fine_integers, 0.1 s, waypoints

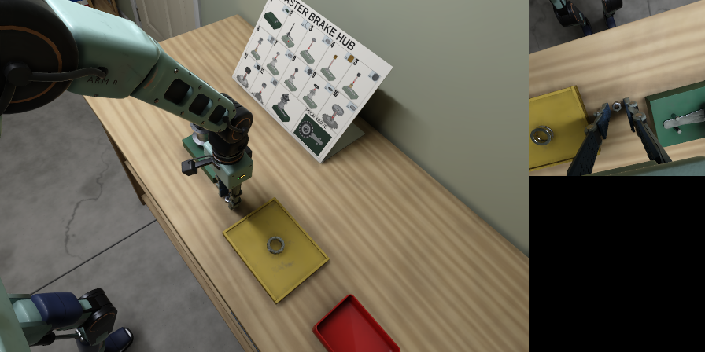R 543 22 873, 0 1 -100, 3 100 1, 31. Base. Camera 317 -296 1573, 40 37 -84, 77 -64 8
54254,2207,87286,467,31390,108,3128,0,0,0

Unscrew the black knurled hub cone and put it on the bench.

54260,2212,87885,468,31436,23,3131,13,-19,0
